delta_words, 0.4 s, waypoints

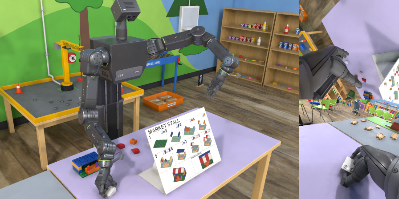R -146 865 1014, 39 90 -18, -49 3 -87, 30, tips 13 9 91, 13 66 92, 5 37 59, -8 34 56, -18 33 50. L 378 565 1524, -57 60 -56, -1 -69 -73, 81, tips 13 10 103, 18 -89 104, 3 -90 105, -11 -90 102, -24 -88 86. Base. Camera 865, 1 37 93, 100 -3 0

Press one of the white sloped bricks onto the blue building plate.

R right 1 down 4 away 2 tipaway 0 close 17t500511498i501490497m500500498r500500497l501501497 L near 1i500500500m500500500 B500500500
